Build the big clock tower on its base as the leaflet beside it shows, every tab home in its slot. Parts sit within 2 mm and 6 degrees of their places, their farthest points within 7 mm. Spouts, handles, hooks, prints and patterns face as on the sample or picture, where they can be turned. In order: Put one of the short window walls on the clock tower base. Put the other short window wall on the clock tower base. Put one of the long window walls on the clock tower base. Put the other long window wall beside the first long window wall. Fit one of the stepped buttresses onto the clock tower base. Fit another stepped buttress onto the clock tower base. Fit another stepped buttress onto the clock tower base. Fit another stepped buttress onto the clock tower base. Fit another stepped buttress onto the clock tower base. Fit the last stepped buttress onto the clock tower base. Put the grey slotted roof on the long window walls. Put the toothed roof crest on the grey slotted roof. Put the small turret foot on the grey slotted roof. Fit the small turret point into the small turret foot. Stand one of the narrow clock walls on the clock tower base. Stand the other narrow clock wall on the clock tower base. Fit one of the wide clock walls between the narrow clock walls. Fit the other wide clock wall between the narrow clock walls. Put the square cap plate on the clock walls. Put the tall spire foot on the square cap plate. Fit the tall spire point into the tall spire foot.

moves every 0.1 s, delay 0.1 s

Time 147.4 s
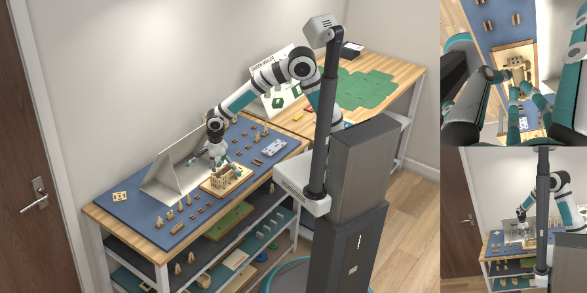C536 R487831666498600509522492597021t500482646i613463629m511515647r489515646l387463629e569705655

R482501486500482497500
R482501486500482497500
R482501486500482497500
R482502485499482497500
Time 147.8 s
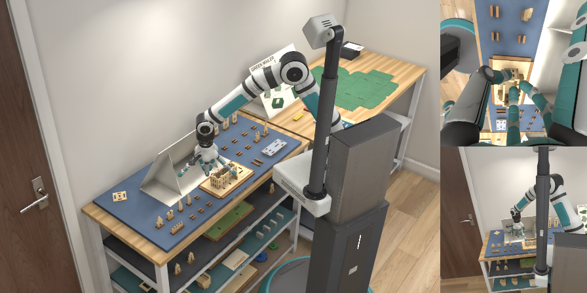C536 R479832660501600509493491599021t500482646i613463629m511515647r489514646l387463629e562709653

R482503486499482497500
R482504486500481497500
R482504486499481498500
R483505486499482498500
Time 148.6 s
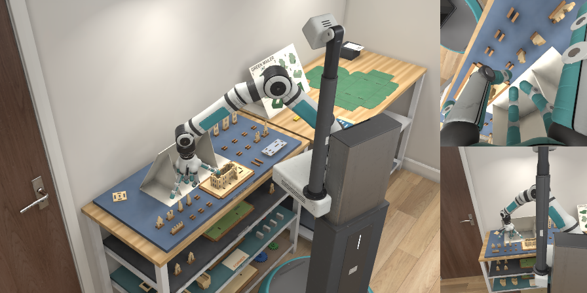C536 R463838647506599509440496580021t500482646i613463629m511515647r489514646l387463629e546720648

R492516493499484498500
R497514497499488499500
R500510499499493499500
hold
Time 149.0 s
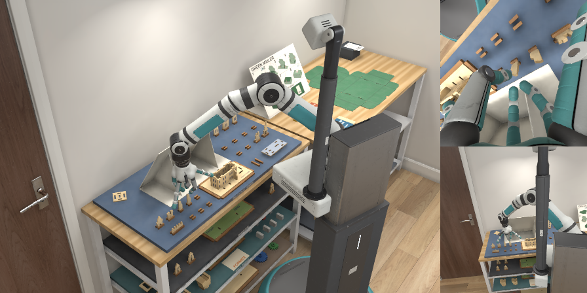C536 R459845645508599509424500565021t500482646i613463629m511515647r489514646l387463629e540726646

R501500500
hold
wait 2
R501506500
R501513500
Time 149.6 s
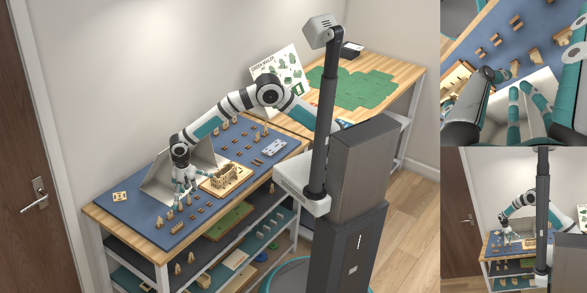C536 R459845645508599509423500564021t500482646i613463629m511515647r489514646l387463629e540727646

R501515500
R501513500
R502507500
hold
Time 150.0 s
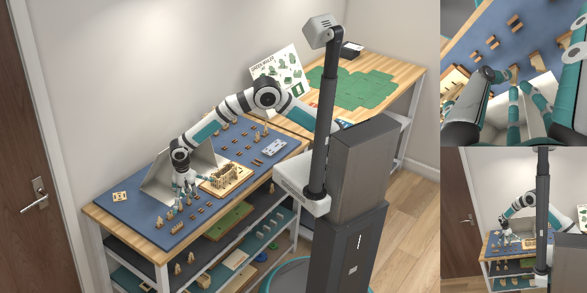C536 R459852645508599509423500564021t500482646i613463629m511515647r489514646l387463629e537730646

hold
R501499500t500501500m499498500r501499500
Rt500505500m497496500r503496500
Rm497496500
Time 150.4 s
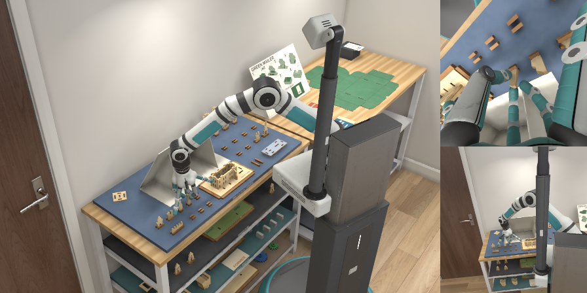C536 R459852645508599509423500564019t500483646i613463629m511514647r490514646l387463629e537730646

Rt500505500m496495500r503496500
Rt500505500m496495499r503496500
Rt500505500m496495499r503496500
Rt500505500m496495500r503496500
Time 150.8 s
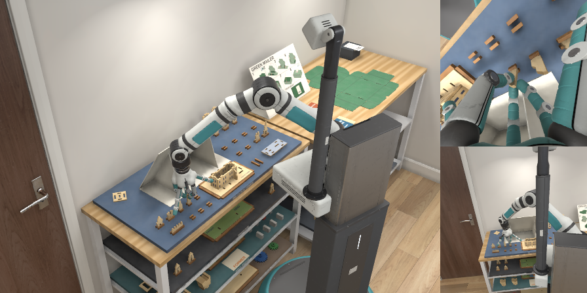C536 R459852645508599509423500564007t500489647i613463629m507509647r493510647l387463629e537730646

Rt500501499m499498499r502499499
Rt500506495i498501501m496494495r504495495l501500501
Rt500512491i495502504m492490491r507491492l504501504
Rt500515490i494502505m491489490r509489491l507502506
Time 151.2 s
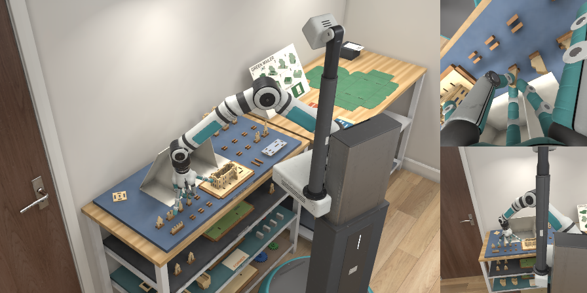C536 R459852645508599509423500564005t500490646i611464630m507508647r493508646l388463630e537730646

Ri494502505l507503506
Rt500514492i494502505m491489492l506502505
Ri494502505r508490493l506502505
Ri494502504l506502504
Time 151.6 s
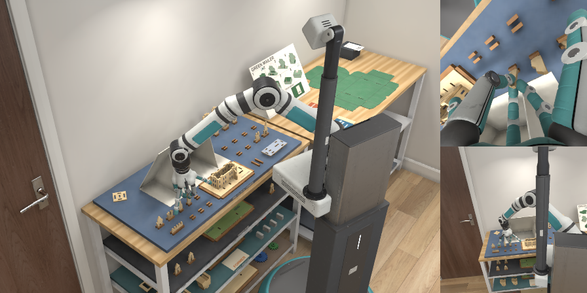C536 R459852645508599509423500564003t500491646i604466636m506508646r494508646l395466636e537730646

R501497500i494502504l505502504
R501491500i493502504
R502484500501501501500i493502504l504501502
R506480500501506502500i493502504l501500500
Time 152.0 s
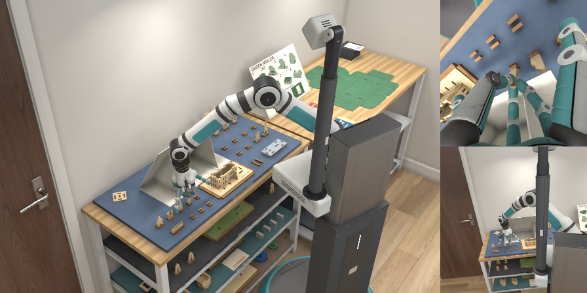C536 R459850645508599509424500565004t500491646i597469641m506508647r494508646l400468640e538729646

R511479500501512502500i494502503
R517480500501515503500i495502502l503501502
R523483499501517503500
R528486499501518503500
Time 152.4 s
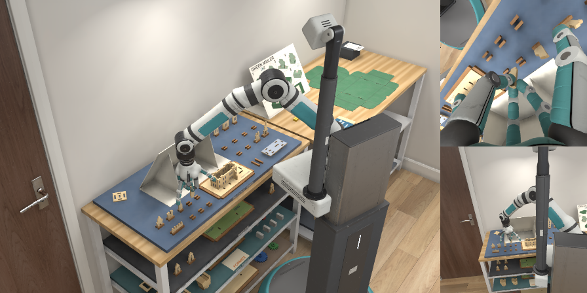C536 R465842645505599509437496578004t500491646i589471645m506508647r494508646l403469642e544722646

R529489500501518504500
R530491501500518504500
R530492502500518503500
R530493503500518503500
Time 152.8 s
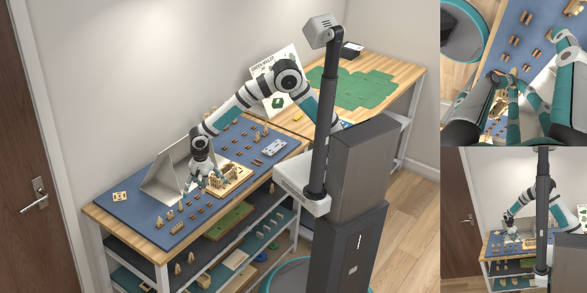C536 R477837645502600509462493592004t500491646i589471645m506508647r494508646l406469644e555713647

R530494504500517503500
R530495506500517503500
R529495509500518503500
R527496512500518503500
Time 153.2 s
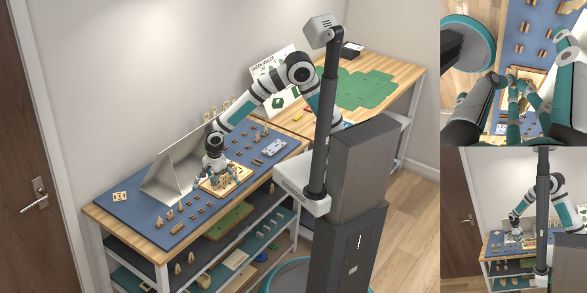C536 R490835648500600509488491599004t500491646i589471645m506508647r494508646l406469644e566706648

R526497515500518503500
R524497518499518503500
R521497522499517504500
R517499524500517504500
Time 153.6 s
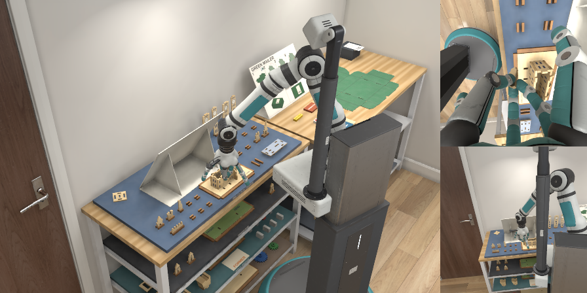C536 R501834655497600508517493598004t500491646i589471645m506508647r494508646l406469644e576702651

R514501526500518503500
R512504527499518503500
R510507527499518503500
R508512524499517503500
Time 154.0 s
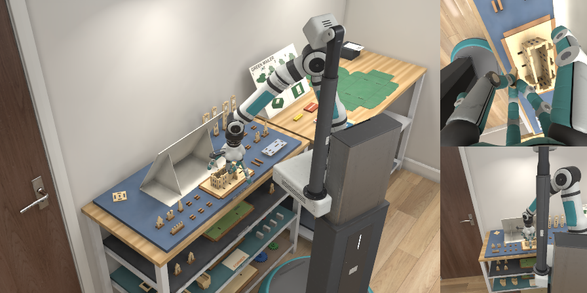C536 R506835667494599508543495590004t500491646i589471645m506508647r494508646l406469644e581700654

R506516520499516504500
R504517513499513503500
R502514506499509502500m490489491l499500499
R501508501500505501500
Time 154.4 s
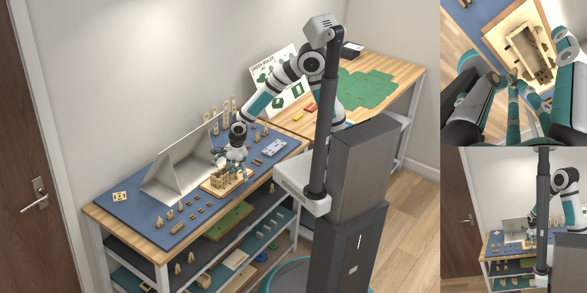C536 R508842674491599508562500578004t500491646i589471645m506508647r494508646l406470644e578702657

hold
Rt500513492r509490492l502500501
hold
hold
R498503503500498500500
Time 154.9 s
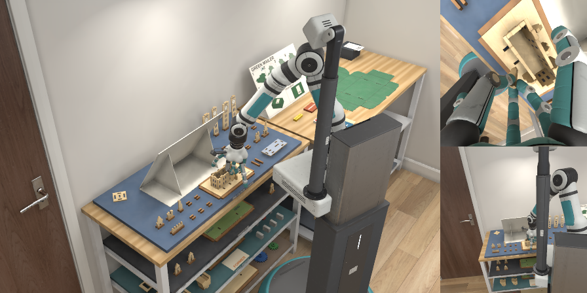C536 R508844674491599508564500576004t500491646i589471645m506508647r494508646l407470644e576702657

R495508506500496500500
R496511505
R499511502500499500500
R500506501
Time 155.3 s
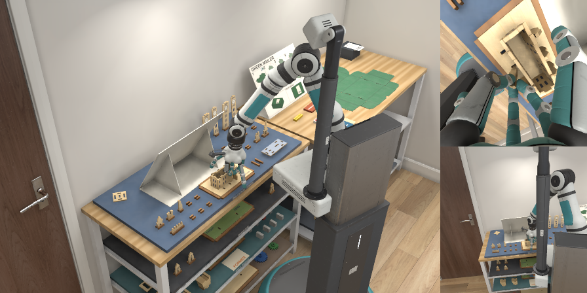C536 R506847676491599508562500579004t500491646i589471645m506508647r494508646l408470644e572704658

R501502500
hold
hold
hold
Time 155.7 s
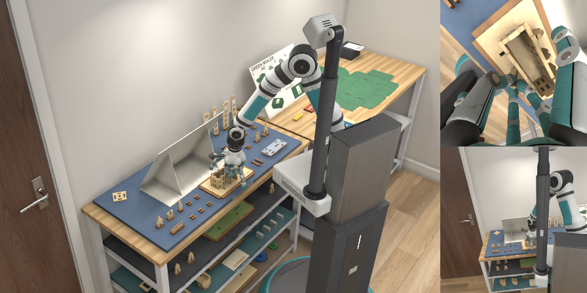C536 R506849676491599508561500579004t500491646i589471645m506508647r494508646l408470644e571705659

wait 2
R501502500
R501505501
hold
R501501500
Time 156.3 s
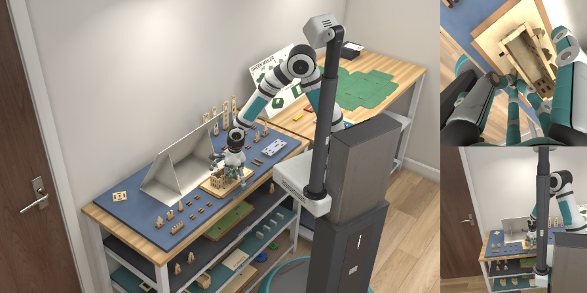C536 R506850676491599508561500579003t500491646i589471645m506508647r494508646l408470644e570705659

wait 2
R501500500t500516489i502499500m488486488r511488490
Ri502499499m489486489r510488490
Rt500506497i499500500m496495497r504496497
Rt500499500m500501500r500501500
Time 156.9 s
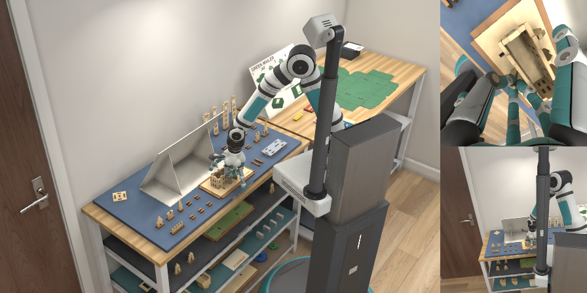C536 R506851676491599508561500579003t500491646i590471645m506508647r494508646l408470644e569705659

Rm501501500r499501500
Rt500499500
Rm501501500r500501500
Rt500498500i502500499m502502500r500501500l499500499
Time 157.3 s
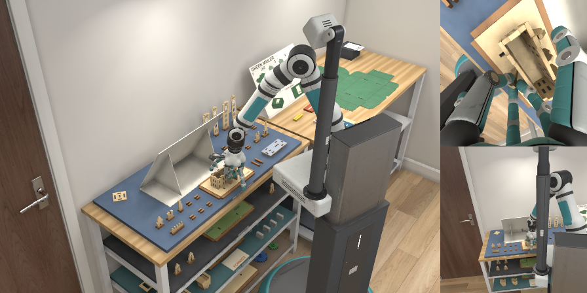C536 R506851676491599508561500579007t500489646i588471645m506509647r492509647l408470644e569705659

Rt500498499m502503500
Rm503503500
hold
R501498500m503503501
R502493500500503501500m503504502
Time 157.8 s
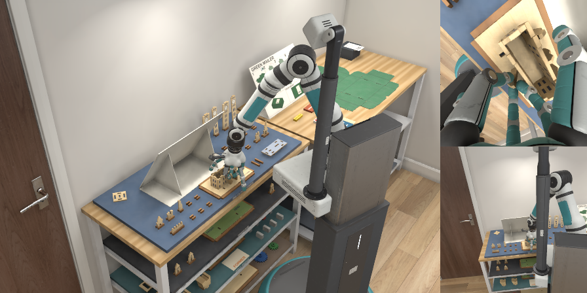C536 R506851676491599508561500579009t500487646i590471644m507510645r492510647l407470643e569705659

R503489499500507501500m503503502
R503489498499508501500t500500501i507497497m501500501l493498496
R502492498499509501500i511496494m499499500r500501500l489496493
R502494499499510500500t500499501i516495490l487496491
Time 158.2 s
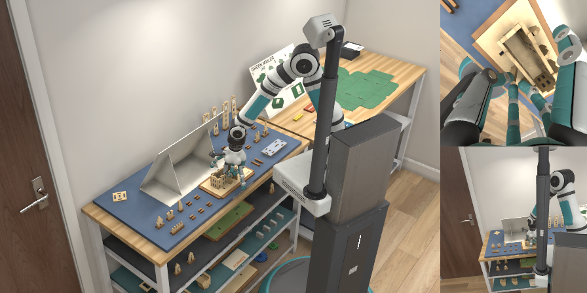C536 R506847675490599508568501574012t500487646i592471643m510513647r492510647l406469642e573704658

R502495500499509500500i513496491m499499500l488496491
R501496500499509501500i510497493l491497493
R502497500499510501500i507497494l494498495
R502497500499509501500
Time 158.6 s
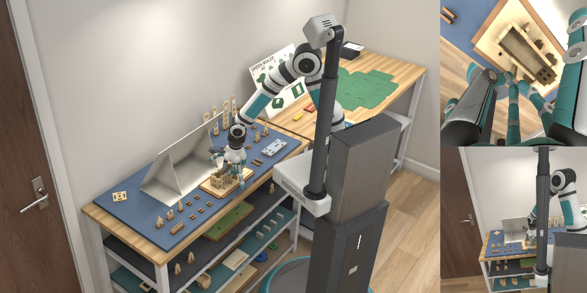C536 R507845675491599508578502563012t500486647i608465633m509512647r492511647l390464632e575703658

R501497499499509501500l499500499
R501497499499510501500
R501498500499509501500i501500499l498499498
R501498500499508500500
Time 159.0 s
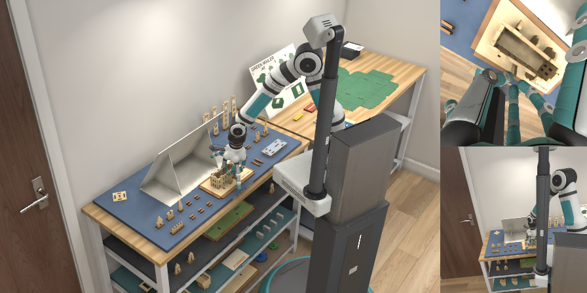C536 R507844675490599508586504550012t500486647i612463630m508512647r492511647l389464631e575703658

R501498500500508500500
R501498500500505501500l499500499
hold
hold
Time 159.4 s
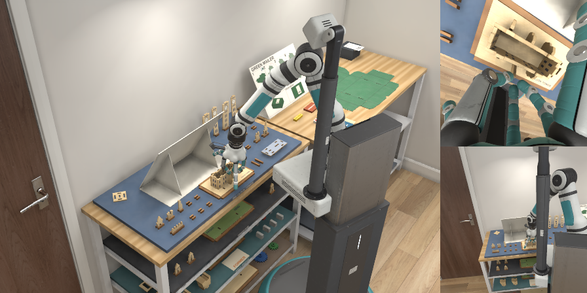C536 R507844675491599508591505541012t500486647i612463629m508512647r492511647l387463629e576702657

Rt500502500m499498500r501498500
Rt500505500m497495500r503496500
Rt500505500r503496500
Rt500505500m496495500r504495500
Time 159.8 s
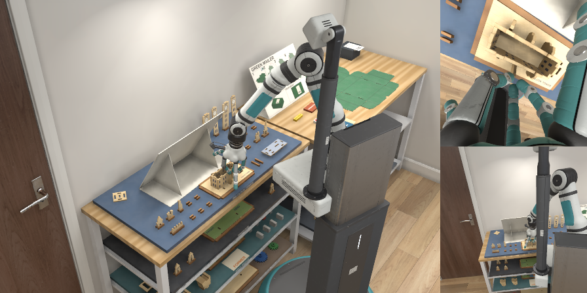C536 R507844675491599508591505541007t500489647i613463629m507509647r493509647l389464631e576702657

Rt500505500m495494502r505494502
Rt500504498m494494499r505494500
R501500500t500515491i497501503m488486489r511487489l501500500
R501502500t500526481i495502504m480475479r519476479l503501503
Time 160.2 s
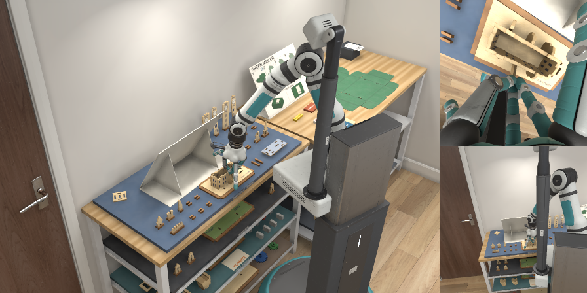C536 R507844675491599508591505541000t500494646i612463629m506505651r494505651l389464631e576702657

R501505501t500521486i494502505m483481484r516482484l509503507
R500505501t500513492i494502505m487486490r513487490l509503507
R499503502t500505497i494502505m492492494r508492494
R498502503t500507495i494502504m490490492r510490492l506502504
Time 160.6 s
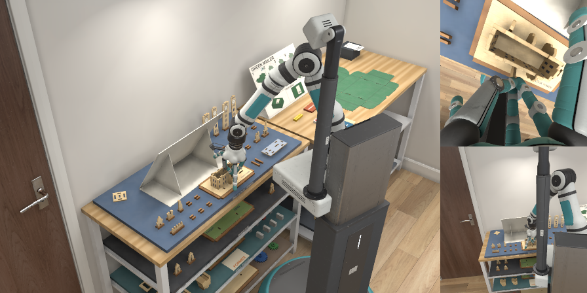C536 R506846675490599508591506541000t500498645i606466635m506505651r494505650l398467639e574703658

R498503504t500508495i494502504m490488492r511489492l500500499
R498503504t500509494i495502503m489487491r511487491l497499498
R498503503t500510494i499500501m488486490r512487490l498499498
R499504502t500511493r512486489
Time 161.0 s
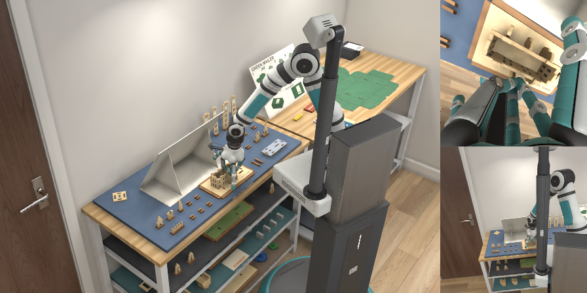C536 R505846677490599508591506541000t500498644i599468639m506505650r494505650l399467639e573704659

R500505501t500512493m487485489r513486489l499500499
R501507501t500512492i501500500r513485489l499500499
R502508500t500513491m486484488r514484488
R502506500l501500501
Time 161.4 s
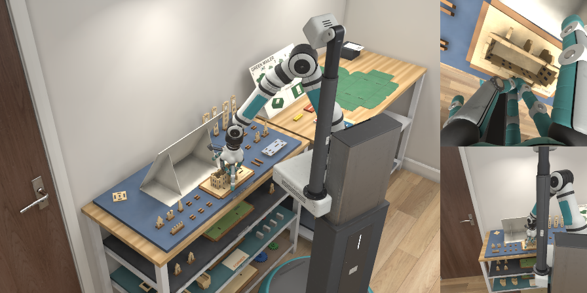C536 R504848677490599508591506541000t500499644i601467639m506506650r494506650l399467638e571705659

Rt500508495m489486491r512487491
Rt500504498i501499499m492490494r509491494l499500500
Rt500501500i503499498m493492495r507493495l497499498
R503506500i504499497l496499497
Rt500502499i503499497r508492494l496499497
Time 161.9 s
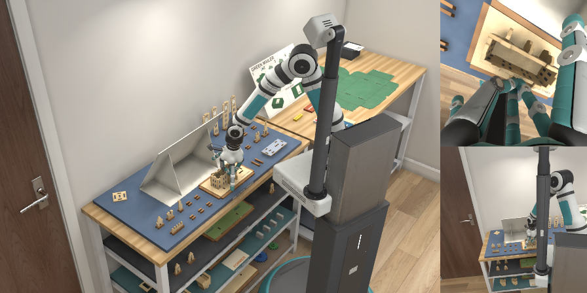C536 R504848677490599508591506541000t500499644i602467638m506506651r493506651l398467638e571705659

R503505500t500503498i503499497m492490494r509491494l498499498
R504497499t500504497i501500499m492490493r509490493l499500499
R505489499t500505497m491489493r510490493
R503482499t500507496i499500501m490489492r510490492l501500500
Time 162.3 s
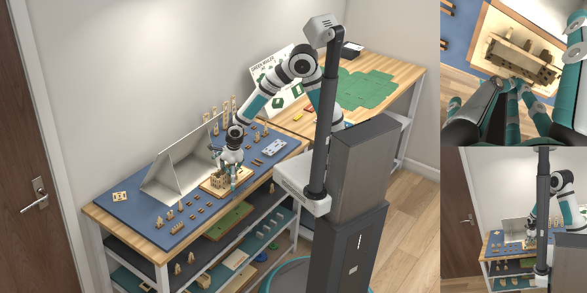C536 R504847677490599508591506541000t500497645i605466635m506506651r493506650l395466636e571704659

R503481499t500508495r511489492l501500501
R502488499t500509495i498500501m489488492l501500501
Rt500509494m489487491r512488491
Rt500510493i498501501m488487490r512487490l502501501
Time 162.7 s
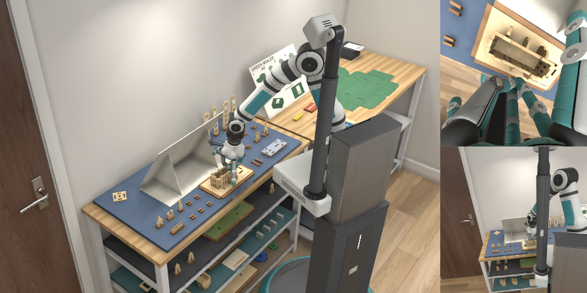C536 R505841677490599508591506541000t500498645i604466636m506505651r493505650l395466636e577702658

Rt500511493m488486490r513486490l502501501
Rt500505497i494502504m491491493r509491493l506502504
Rt500499500i494502504m495496497r506496497l506502504
Ri496501503l506502504
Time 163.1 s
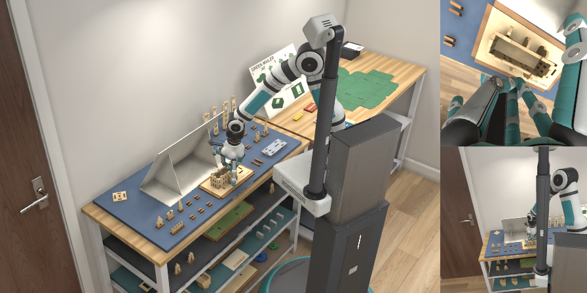C536 R505841677491599508591505541000t500498645i601467638m506505650r494505650l399467638e577702658

Ri499500501r506496497l501500501
Ri502499499l498499499
Rl497499498
R500498500500499500500i502499498l497499498
R499493499500495499500t500497500i505499497m497499497r503500497l495499496
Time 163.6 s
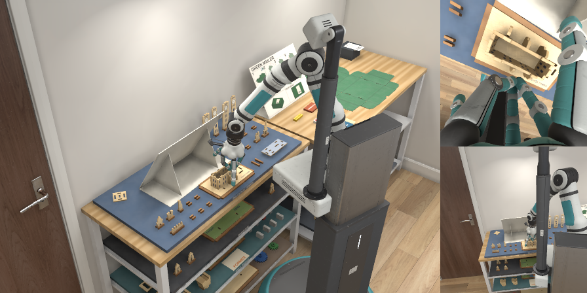C536 R505841677491599508591505541000t500496645i599468640m507506651r493506650l401468640e577702658

R498488498501491498500t500490501i510497493m502506498r499506498l491497493
R494485494502487498500t500485502i512496491m506512500r494513500l488496491
R489484490502483497500m504510498r496510498l491497493
R485486488501482497500m503506498r497506498l495498495
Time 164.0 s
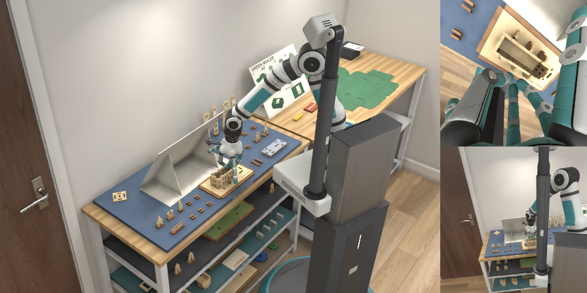C536 R502836675492599509583502555015t500485646i610464632m509512649r491513649l390464632e578701657

R483491487501482497500r499501498
R482494486501481497500
R481495485501481497500t500501500l496499497
R481496485501482497500m500499500l496499496
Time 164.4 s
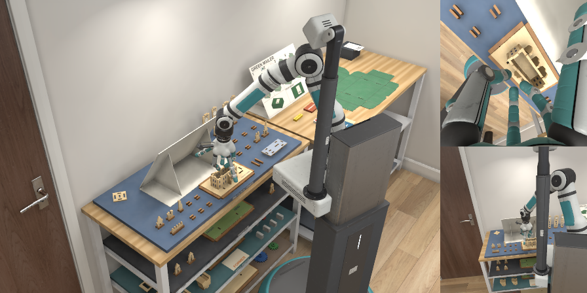C536 R494832669495599509564497577022t500481647i611464630m511516647r489515647l391464632e575702655

R482497485501482497500l497499497
R482498485500482497500
R482499485500482497500
R481500485500482498500
